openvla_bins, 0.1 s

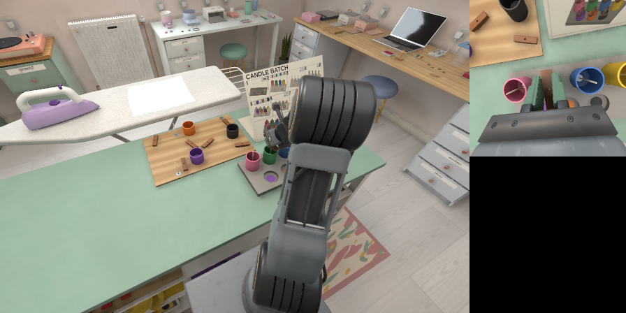R 140 -60 812, -24 19 95, 90 -33 29, 17. Base. Head -26 48. Camera 687, 0 -67 -74

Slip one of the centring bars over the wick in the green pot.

128 132 131 128 128 128 24 128 128 128 128 128
